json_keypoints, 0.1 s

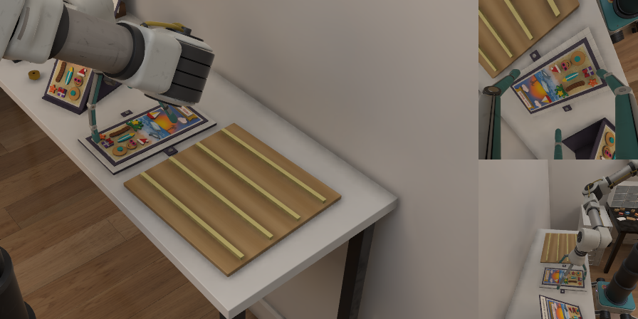R 434 176 56, 23 1 -97, -54 83 -12, 175, tips 0 -96 200, 83 48 199, -83 48 200. Base. Camera -70 -912 925, 45 62 -65, 81 -59 0
{"arm": {"points": [407.1, 174.4, 172.8, 487.2, 94.9, 67.2, 381.6, 257.1, 44.7], "thumb": [0.0, -96.4, 199.7], "index": [83.3, 48.2, 199.5], "middle": [-83.5, 48.2, 199.7]}, "base": [0.0, 0.0, 0.000]}

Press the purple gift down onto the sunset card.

{"arm": {"points": [407.3, 174.4, 174.2, 487.3, 94.8, 68.6, 381.7, 257.1, 46.1], "index": [83.1, 48.1, 199.5], "middle": [-83.7, 48.4, 199.5]}, "base": [0.0, -0.1, 0.000]}
